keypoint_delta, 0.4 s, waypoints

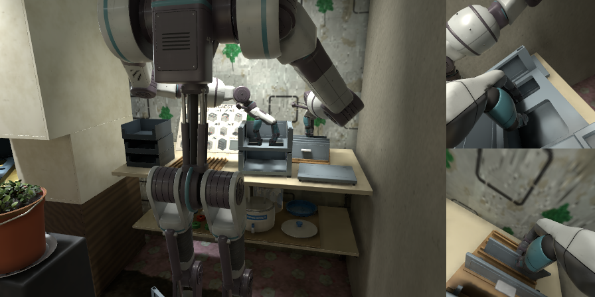R 466 398 1662, 0 100 -1, 31 1 95, 0, tips 21 48 153, 30 68 154, 6 68 154. L 194 364 1411, 2 100 1, -98 1 18, 26, tips 21 -35 153, 29 -81 154, 6 -82 155. Base. Camera 1253, -1 27 96, 100 3 0

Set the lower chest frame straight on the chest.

R500499500t502522491i499484493m501491495 L500510500515499497485499502t502475492i500517495m500509497 B500500500
